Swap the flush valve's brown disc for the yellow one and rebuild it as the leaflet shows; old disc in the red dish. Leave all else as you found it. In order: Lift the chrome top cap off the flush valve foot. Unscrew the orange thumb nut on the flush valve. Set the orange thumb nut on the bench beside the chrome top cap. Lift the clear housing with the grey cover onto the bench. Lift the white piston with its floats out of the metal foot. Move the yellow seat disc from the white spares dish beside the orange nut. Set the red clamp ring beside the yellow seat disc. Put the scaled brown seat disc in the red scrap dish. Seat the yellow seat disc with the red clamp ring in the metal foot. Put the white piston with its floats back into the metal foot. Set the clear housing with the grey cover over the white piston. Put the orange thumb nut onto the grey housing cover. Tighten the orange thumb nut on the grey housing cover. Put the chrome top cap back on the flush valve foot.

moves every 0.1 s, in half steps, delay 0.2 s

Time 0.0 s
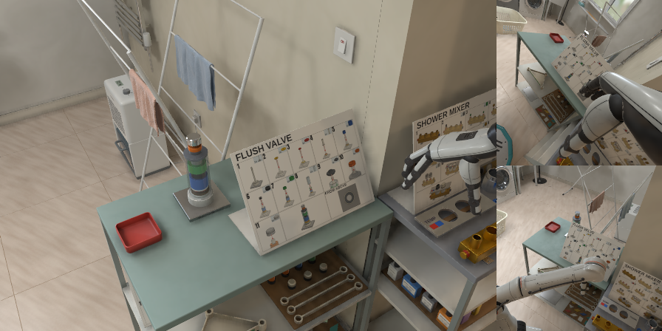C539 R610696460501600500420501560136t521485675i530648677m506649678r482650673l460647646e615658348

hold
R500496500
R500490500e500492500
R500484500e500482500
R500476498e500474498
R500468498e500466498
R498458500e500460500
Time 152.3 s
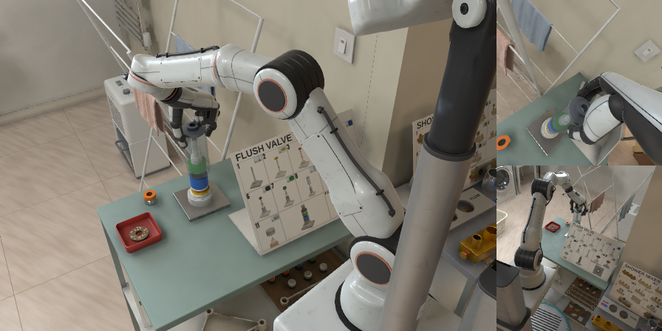C539 R458699530501600500566500575062t521525677i534608678m509607678r486561579l469559572e517606437

R504526500
R502536500
R502546500
R502542500
R504532500
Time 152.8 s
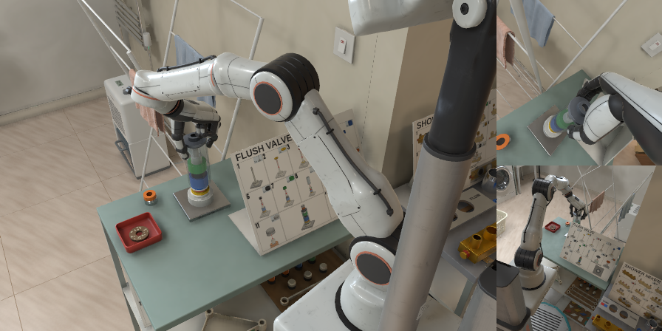C539 R458708530500600500566500575062t521525677i534608678m509607678r486561579l469559572e515608439

R504520500
R502512500
hold
hold
hold
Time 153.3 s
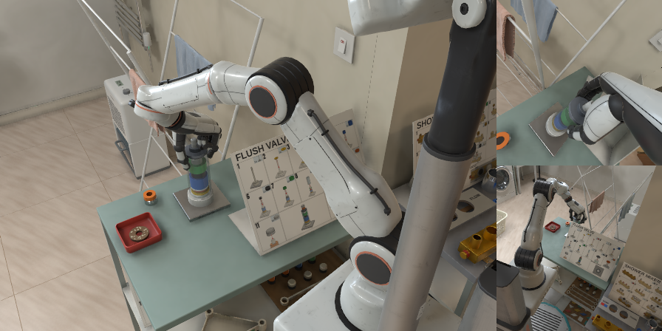C539 R458717530500600500566500575061t521525677i534608678m509607678r486561579l469559572e513611440

R502498500t501512498i499493499m500494498
Rt500501500i500499500m500499500
Rt500499500i500501500m500501500
Rt500499500i500502500m500502500
Rt500499500i500503500m500503500
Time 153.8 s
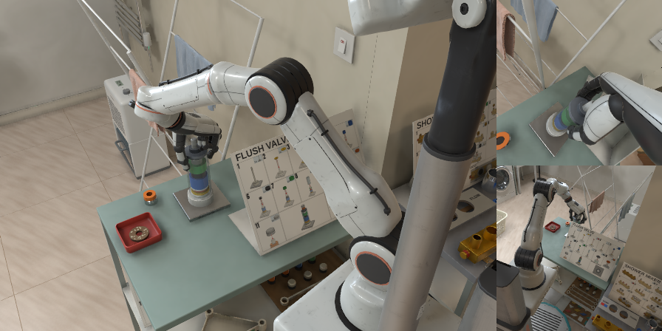C539 R458717530500600500566500575063t521524677i534608678m509607678r486561579l469559572e513611440

Rt500498500i500503500m500503500
Rt501493500i500507500m500507500r500500504l501498504
Ri500505500r500498505
Rt500496500r500497510l501497508
Rt500500499l500499505
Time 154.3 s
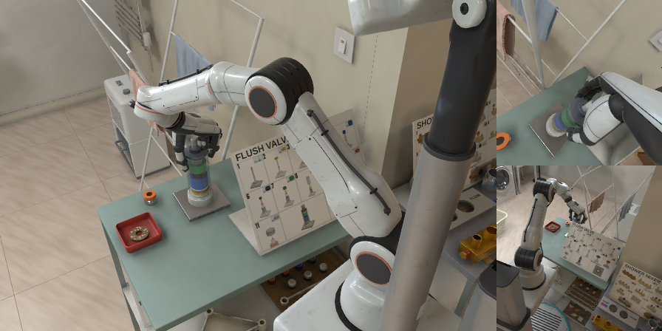C539 R458717530500600500566500575076t521518677i534615678m509614678r486560582l469558574e513611440

Rt500501500r500500505l500500504
Rr500500503l501500502
Rr500500503l501500502
Rl501500502
Rr500499502l500500502
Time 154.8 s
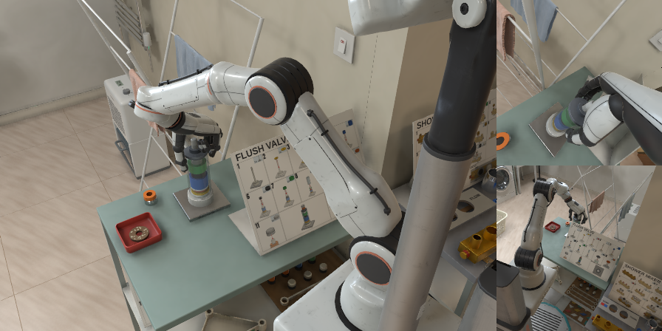C539 R458717530500600500566500575079t521517677i534616678m509616678r486558591l469556582e513611440

R504490500
R504474500l500499501
R502458498
R502446498
R502446500
R502458500
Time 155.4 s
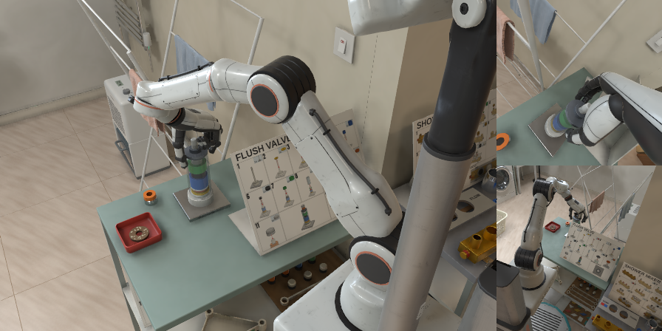C539 R458712530500600500566500575079t521517677i534616678m509616678r486557594l469555584e514609439

R502474500t500505500i499494500m499494500
Rt500511500i499489500m499489500
R504498500502502500500t500512500i500488500m500488500
R504500500t500511500i500488500m500488500
R502500500502500498500t500509500i500495500m500495500
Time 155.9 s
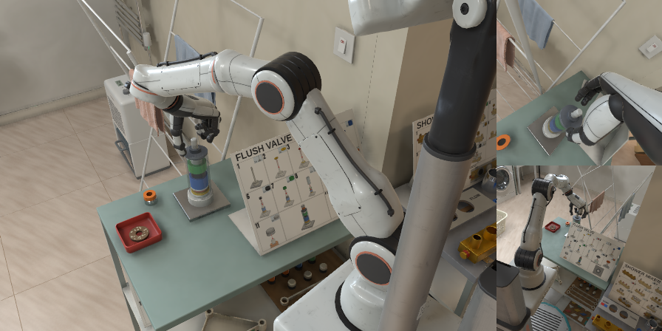C539 R458703530500600500566500575068t521521677i533611678m509611678r486557594l469555584e516607438

R502500500t500503500i500495500m500495500
R502502500t500503500m500498500
Rt500505499i500495499m500496499r500501499l501500499
R504500500502500498500t500502500i500499500m500499500r500501500l501500500
R504500500
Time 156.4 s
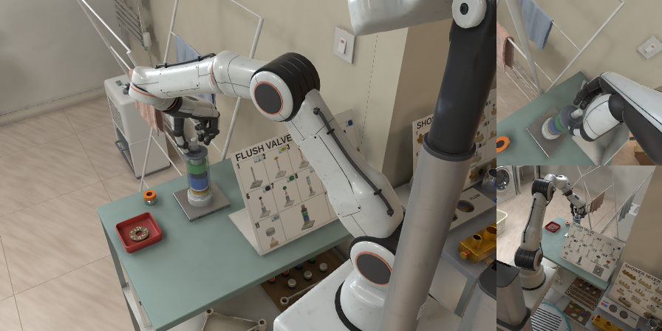C539 R458704530501600502566498575044t522533677i534599678m509599678r486557594l469555584e515608438

R502504500l500500501
R502506500i500501500m500501500
R502508500
R502508498
R502508498
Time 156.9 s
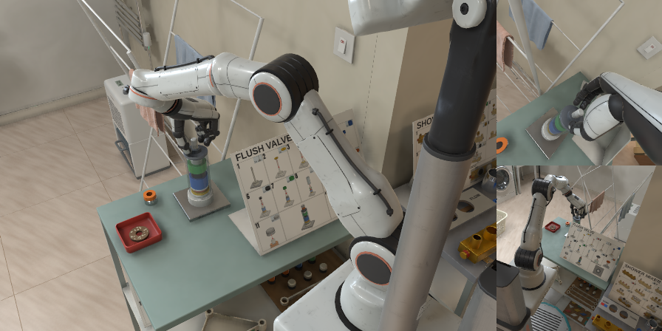C539 R459705530502600502566497575042t521535677i534598678m509598678r486558594l470555585e515608438

R504508500
R504510500t500499500
hold
hold
hold
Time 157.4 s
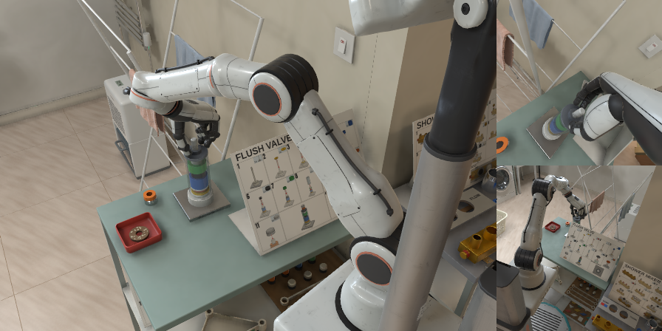C539 R458706530502600502566497575042t521535677i534598678m509598678r486558594l470555585e515608438

R504492498t500498500
R504470498t500495500i500503500m500503500
R502438500t500496500
R502420500t500498500
R492428499500498500500
R478448498500496500500
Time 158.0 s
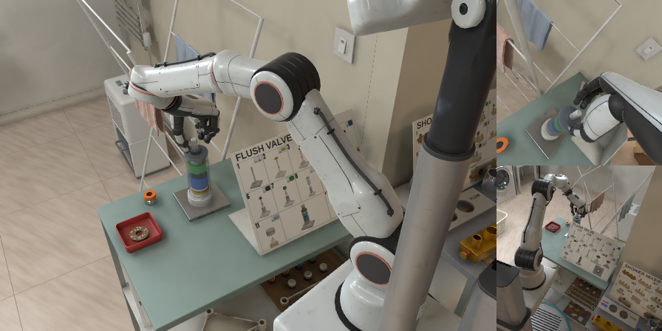C539 R458700530502600502566497575048t521531676i534601678m509601678r486558594l470555585e516607437

R456480497498494500500
R434510499498492500500
R420536500500492500500
R416554498500490502500
R419564496500490502500
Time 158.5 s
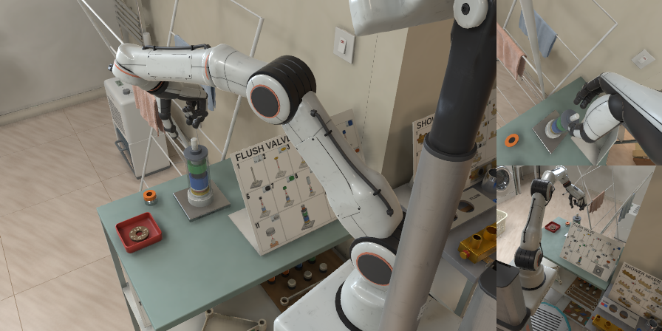C539 R449690530502600502563497578049t521531676i534601678m509601678r486558594l470555585e512610438

R426572497500490502500
R434580499500490504500
R444586500498490504500
R454594499498490504500
R464598501500490504500
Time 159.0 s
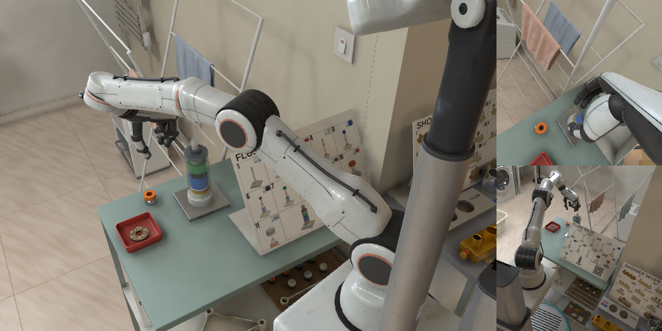C539 R427708530503600501556498583049t521531676i534601678m509601678r486558594l470555585e497630442

R474598500500490504500
R484592501500492504500
R494574502500494504500
R500556500500494504500
R502528502
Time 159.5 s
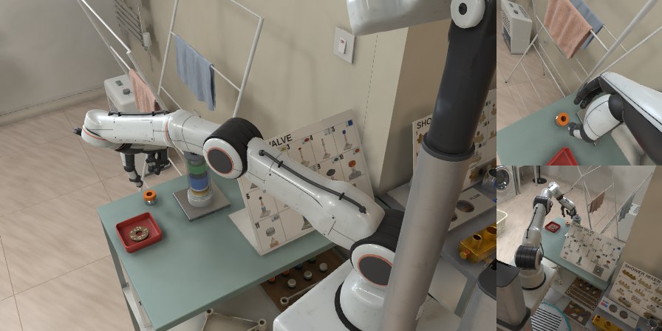C539 R418734530502600500549499587049t521531676i534601678m509601678r486558594l470555585e490646444

hold
hold
hold
hold
R502516502
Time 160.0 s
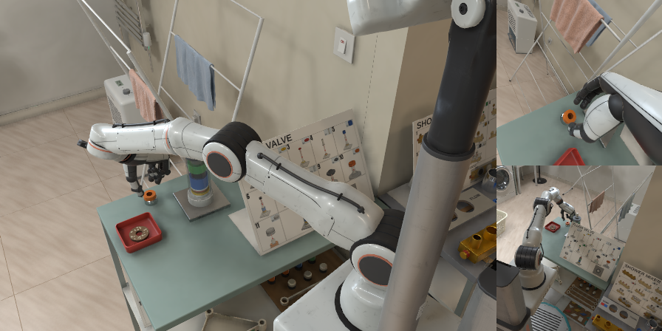C539 R417742530500600500546500589049t521531676i534601678m509601678r486558594l470555585e490648445

R502532504
R502538502
R502528502
R502520500
R502514500
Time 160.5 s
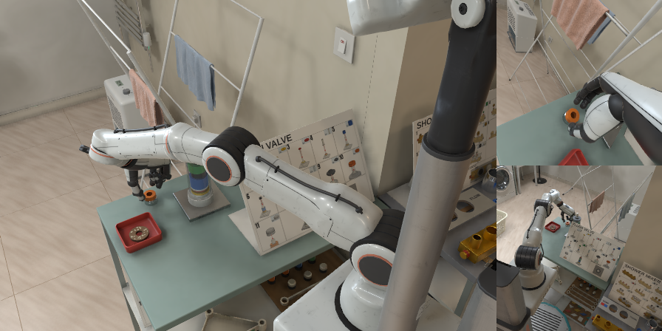C539 R417748531500600500547500589049t521531676i534601678m509601678r486558594l470555585e489652446

R502506500
hold
hold
Rt500503500i500497500m500497500
Rt500509500i500491500m500492500
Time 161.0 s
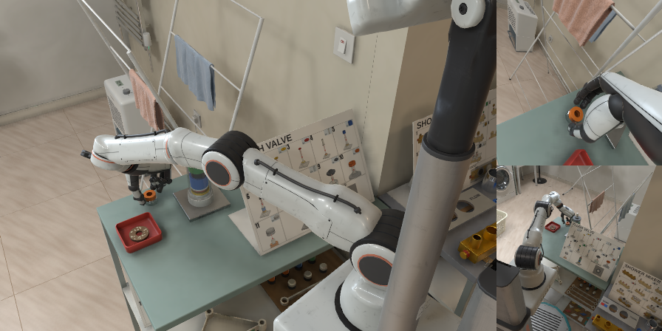C539 R417752531500600500546500589049t521531676i534601678m509601678r486558594l470555585e489654446

Rt500501500i500499500m500499500
Rt501509498i499496499m500496499r500500498l500500498
Rt500501500i500497500m500498500r500499500l501500500
Rt500503500m500495500
Rt500496501i500496500m500496500l500500501
Rt500499500i500499500m500499500
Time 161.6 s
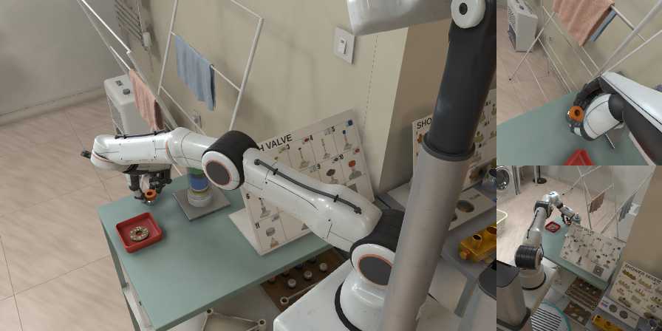C539 R417752531500600500546500589034t522540676i533595678m509595677r486557593l470555584e489654446

Rt501514497i499494498m500495498r500501498l500501498
Rt502527492i498488496m500489495r500500496l501501496
Rt503533489i498484495m499485494r500500496
Rm499485494r500500496l501501496
Ri498483495m499484494r500500496l501501497
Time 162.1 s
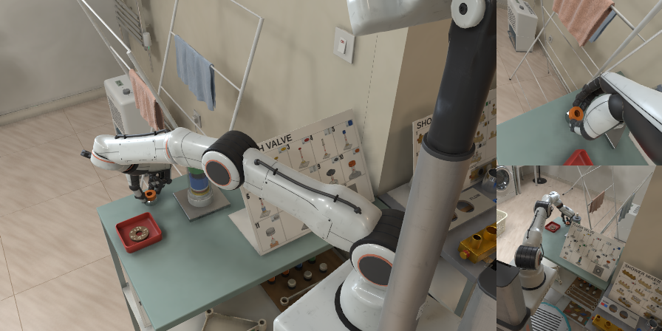C539 R417752531500600500546500589030t522540676i533591677m509592677r486557592l470556582e489654446

Rt502530490r500500496l501501497
Rr500501496l500501497
Ri497484495r499501496l500501497
hold
R504496500t502530490i497485495m500485494r499501496l500501497
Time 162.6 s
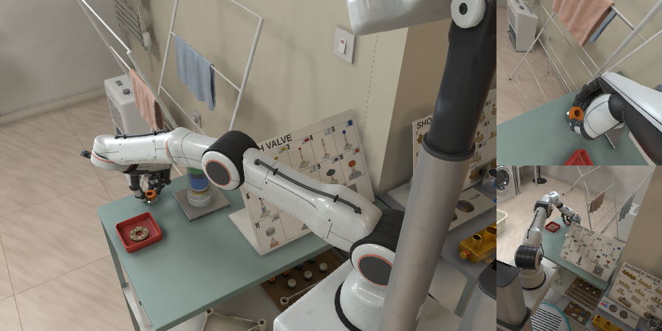C539 R417752531500600500546500589029t522541676i534590677m508592677r487557585l470557577e489654446

R504480500500498500500
R504458500500496500500
R504430500500490500500r500502499l500501499
R508410499500486500500
R514394499500482500500
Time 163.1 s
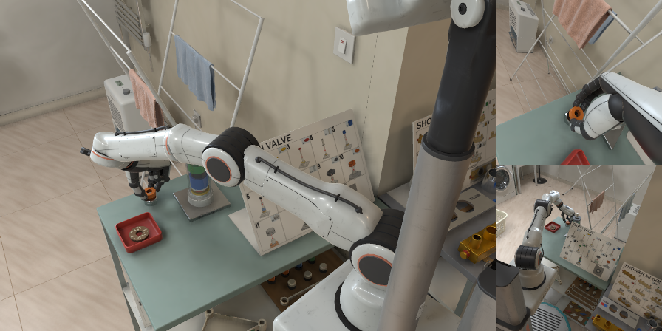C539 R417748531500600500545500589029t522541676i533590677m509592677r486558581l469559573e490651446

R520390501500480500500r500502499
R528390502500480500500
R536394501498482500500
R546398503498482500500
R557400506500480500500
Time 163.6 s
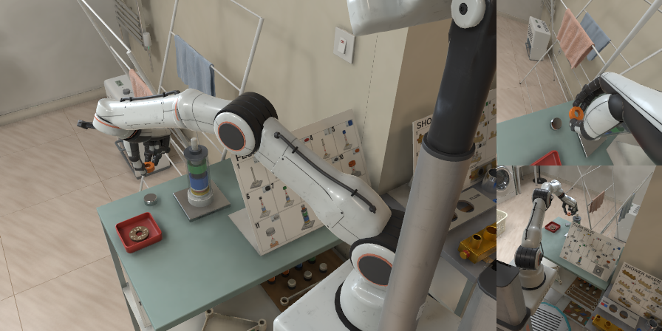C539 R421721531500600501529499596029t522541676i533590677m509592677r486561579l469560572e499627442

R571410505500480500500
R581422506500482500500
R591434508500482500500
R595442507500482498500
R593456507498482498500
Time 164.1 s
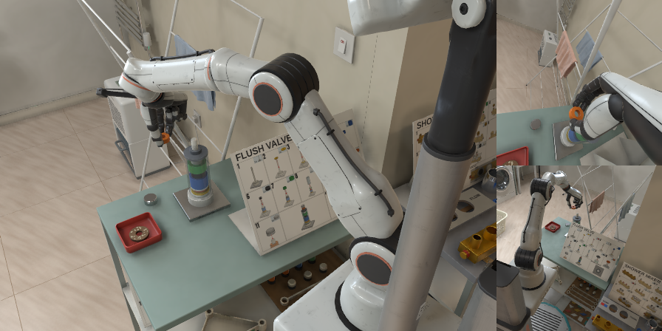C539 R437696532499600500511500599029t522541676i533590677m509592677r486561579l469560572e517605435

R585470506498484500500
R562494504500488500500
R538510501500494498500
R518514501500498498500
hold
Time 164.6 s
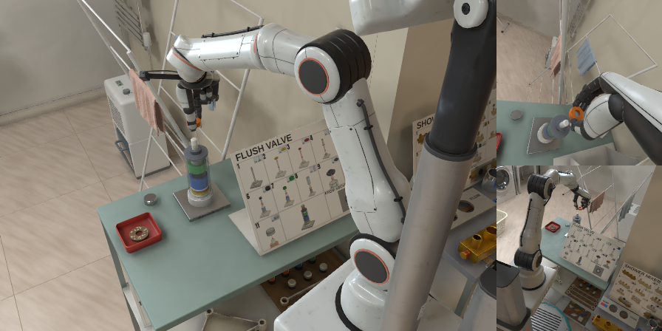C539 R459687534499600500495500600029t522541676i533590677m509592677r486561579l469560572e534593428

hold
hold
hold
hold
R491504485
